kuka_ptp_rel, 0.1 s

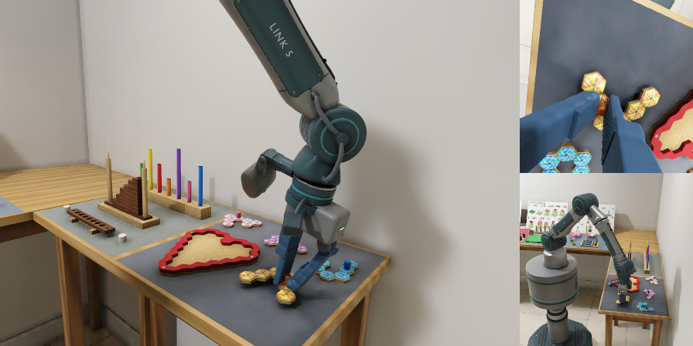R joints 47 41 101 16 46 -43, 428 -357 31, 6 22 -97, 27 94 23, 11. Torso joints 135. Camera -40 -505 307, 90 39 -21, 40 -91 5

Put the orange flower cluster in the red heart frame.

PTP_REL {A1 -0.61, A2 -1.54, A3 1.31, A4 0.46, A5 -0.36, A6 2.32}
GRIP(0.0)
